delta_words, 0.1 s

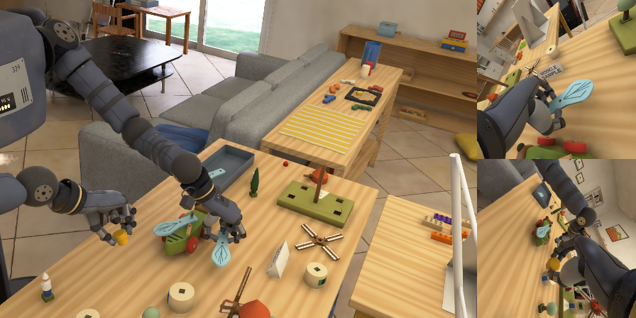R -184 631 757, 40 92 -4, 54 -20 81, 23, tips 16 27 124, 24 66 125, 6 65 125, -10 43 56, -22 42 51. L 44 734 882, 1 100 0, -100 1 5, 11, tips 17 -28 107, 18 -64 108, 6 -43 64, -10 -41 57, -21 -40 52. Camera 781, 6 49 87, 99 -11 0

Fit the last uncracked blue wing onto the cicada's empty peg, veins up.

R right 0 close 15t502518495i498490497m499493498r500499500l501499501 L left 18 up 37 away 10 tipleft 1 close 11t501488495i502512494m500499498r499499499l500500500
